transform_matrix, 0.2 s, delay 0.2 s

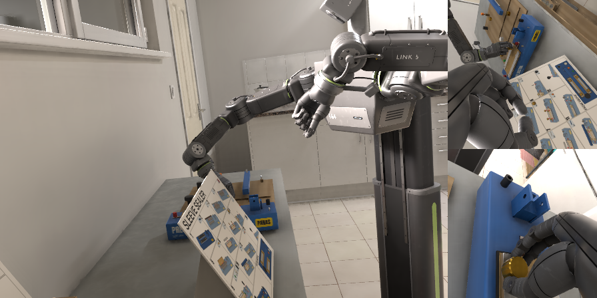R 456 -264 86, 0 0 -100, -53 85 0, 19, tips 13 23 104, 20 55 105, 5 54 105, -8 33 53, -17 33 48. L 471 268 368, 57 -2 -82, 34 92 21, 0, tips 15 -31 91, 16 -48 92, 6 -37 62, -8 -34 56, -18 -33 50. Base. Camera 1009 1031 535, -40 -90 -18, -90 42 -13
right matrix: -0.850 -0.527 0.000 0.456 -0.527 0.850 -0.001 -0.264 0.000 -0.001 -1.000 0.086; gripper: 0.019; thumb: 0.013 0.023 0.104; index: 0.020 0.055 0.105; middle: 0.005 0.054 0.105; ring: -0.008 0.033 0.053; little: -0.017 0.033 0.048
left matrix: -0.748 0.338 0.571 0.471 0.397 0.918 -0.023 0.268 -0.532 0.209 -0.821 0.368; gripper: 0.000; thumb: 0.015 -0.031 0.091; index: 0.016 -0.048 0.092; middle: 0.006 -0.037 0.062; ring: -0.008 -0.034 0.056; little: -0.018 -0.033 0.050
base: 0.000 0.000 0.000

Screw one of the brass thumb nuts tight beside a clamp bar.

right matrix: -0.983 -0.181 -0.002 0.457 -0.181 0.983 -0.001 -0.263 0.002 0.000 -1.000 0.086; gripper: 0.003; thumb: 0.012 0.033 0.101; index: 0.019 0.051 0.104; middle: 0.005 0.050 0.103; ring: -0.008 0.033 0.050; little: -0.017 0.033 0.045
left matrix: -0.748 0.338 0.572 0.471 0.397 0.918 -0.023 0.269 -0.532 0.210 -0.820 0.368; middle: 0.006 -0.037 0.063; ring: -0.009 -0.034 0.056
